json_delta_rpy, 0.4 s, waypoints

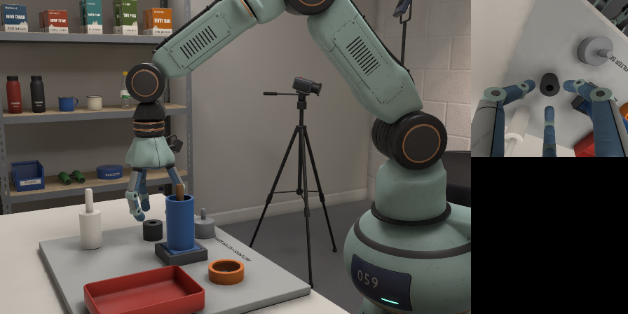R 426 -273 77, 0 0 -100, 14 99 0, 53, tips 0 -35 147, 29 17 146, -30 17 147. Base. Camera 891 564 367, -62 -76 -19, -78 63 0

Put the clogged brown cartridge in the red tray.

{"arm": {"position": {"x": 1.4, "y": 17.0, "z": 90.7}, "rotation": {"roll": 0.0, "pitch": 0.1, "yaw": 0.0}, "grip": 0.39, "thumb": {"thumb_x": 0.0, "thumb_y": -0.9, "thumb_z": -0.1}, "index": {"index_x": 1.8, "index_y": 1.1, "index_z": -0.2}, "middle": {"middle_x": -1.0, "middle_y": 1.0, "middle_z": -0.1}}, "base": {"forward": -0.1, "left": 0.0, "turn_left": 0.0}}
